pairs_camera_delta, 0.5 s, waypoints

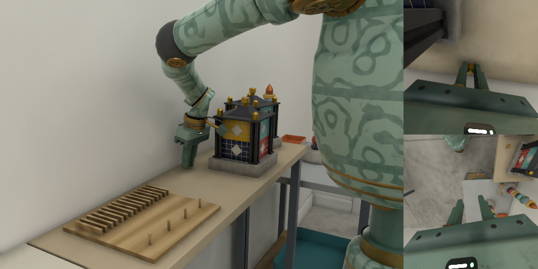R 500 -287 1149, -1 97 26, -94 -9 32, 34. L -42 86 1124, -17 92 35, -57 20 -80, 16. Base. Camera 379, 0 -97 -25

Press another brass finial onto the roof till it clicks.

R: position x=+0 y=+0 z=+0 | L: position x=+0 y=-43 z=-11 grip=-16 | base forward=+0 left=+0 turn_left=+0.0
